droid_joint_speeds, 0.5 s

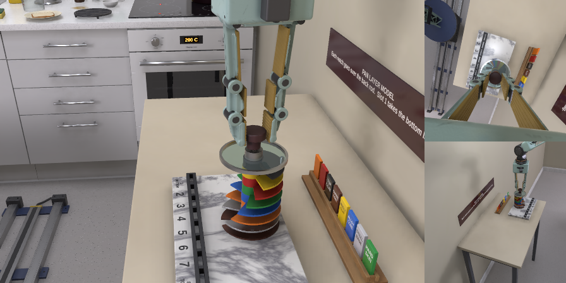R joints 13 39 85 0 56 65, 865 -188 1085, 0 0 -100, 98 22 0, 35. Torso joints 145. Base. Camera 779 -788 1377, 3 88 -47, 100 -4 0

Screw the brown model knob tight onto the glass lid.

[0.00, 0.00, 0.00, 0.00, 0.01, 1.52, 0.86, 0.000, 0.000, 0.000, 0.000]
